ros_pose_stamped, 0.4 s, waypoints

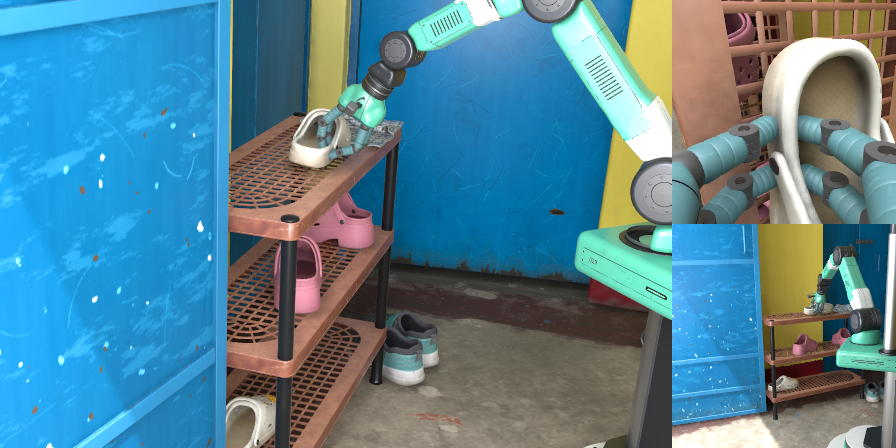R 456 -511 728, 35 -40 -85, 56 -64 53, 6, tips 19 -9 146, 18 12 146, -18 15 146, -18 -10 145. Camera 1331 1120 1231, -45 -83 -34, -88 46 5
pose: {position: {x: 0.4555, y: -0.5109, z: 0.7278}, orientation: {x: 0.900, y: 0.337, z: 0.096, w: 0.258}}
gripper: {position: 0.0058}
thumb: {thumb_x: 0.0187, thumb_y: -0.0095, thumb_z: 0.1460}
index: {index_x: 0.0184, index_y: 0.0123, index_z: 0.1461}
middle: {middle_x: -0.0184, middle_y: 0.0147, middle_z: 0.1457}
ring: {ring_x: -0.0184, ring_y: -0.0103, ring_z: 0.1455}

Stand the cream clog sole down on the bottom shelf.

pose: {position: {x: 0.3851, y: -0.4086, z: 0.7437}, orientation: {x: 0.905, y: 0.328, z: 0.087, w: 0.258}}
gripper: {position: 0.0000}
thumb: {thumb_x: 0.0187, thumb_y: 0.0027, thumb_z: 0.1403}
index: {index_x: 0.0184, index_y: -0.0058, index_z: 0.1375}
middle: {middle_x: -0.0184, middle_y: -0.0025, middle_z: 0.1383}
ring: {ring_x: -0.0184, ring_y: 0.0066, ring_z: 0.1371}
